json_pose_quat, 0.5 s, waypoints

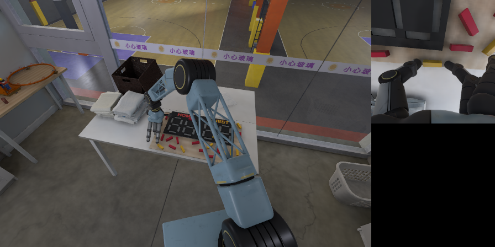R 836 217 34, 0 0 -100, -92 38 0, 56, tips 0 -41 176, 30 125 157, 0 39 178, -30 125 157. Camera 19 188 929, 67 -13 -73, -19 -98 0
{"arm": {"position": [0.836, 0.217, 0.034], "rotation": [0.002, -0.555, 0.832, 0.000], "gripper": 0.056, "thumb": [0.000, -0.041, 0.176], "index": [0.030, 0.125, 0.157], "middle": [0.000, 0.039, 0.178], "ring": [-0.030, 0.125, 0.157]}}

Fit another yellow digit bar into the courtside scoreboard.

{"arm": {"gripper": 0.031, "thumb": [0.000, -0.034, 0.176], "index": [0.030, 0.123, 0.159], "middle": [0.000, 0.031, 0.177], "ring": [-0.030, 0.123, 0.159]}}
